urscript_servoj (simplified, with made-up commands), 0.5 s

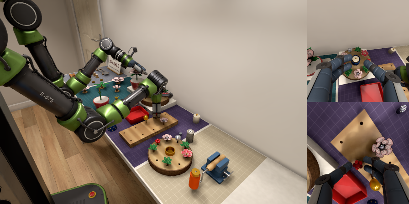R joints -24 24 82 30 -79 133, 583 62 57, 0 0 -100, -30 -95 0, 25, tips 0 -22 145, 12 21 147, -12 21 147. L joints 16 2 130 49 -90 78, 576 248 232, 76 4 -64, 6 -100 1, 26, tips 0 22 146, 12 -21 147, -12 -21 146. Torso joints 607. Base. Camera 301 -690 597, 29 81 -50, 94 -34 -1
right: servoj([-0.4203, 0.4157, 1.4380, 0.5155, -1.3712, 2.3196])
right: rq_move(204)
right: set_thumb([0.000, -0.022, 0.145])
right: set_index([0.012, 0.021, 0.147])
right: set_middle([-0.012, 0.021, 0.147])
left: servoj([0.2709, 0.0333, 2.2692, 0.8570, -1.5724, 1.3671])
left: rq_move(202)
left: set_thumb([0.000, 0.022, 0.146])
left: set_index([0.012, -0.021, 0.147])
left: set_middle([-0.012, -0.021, 0.146])
set_torso([0.607])
set_base([0.000, 0.000, 0.0000])

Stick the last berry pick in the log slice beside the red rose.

right: rq_move(249)
right: set_thumb([0.000, -0.016, 0.145])
right: set_index([0.012, 0.014, 0.147])
right: set_middle([-0.012, 0.014, 0.147])
left: rq_move(201)
left: set_index([0.012, -0.021, 0.146])
left: set_middle([-0.012, -0.021, 0.147])
set_base([0.000, 0.000, 0.0001])
